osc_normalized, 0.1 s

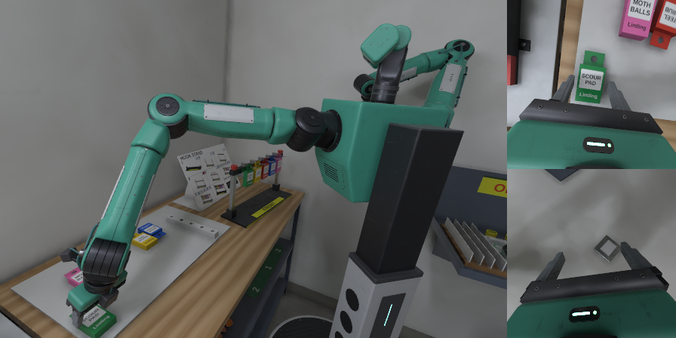R 362 -284 552, 25 -78 -57, 25 63 -74, 110. L -79 831 56, 24 30 -92, 78 -63 0, 65. Base. Camera -608 605 608, 91 -27 -31, -25 -96 9

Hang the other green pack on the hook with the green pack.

[0.000, 0.000, 0.000, 0.000, 0.000, 0.000, -1.00, -0.001, -0.002, -0.009, 0.000, 0.000, 0.000, -0.18, 0.000, 0.000, 0.000]
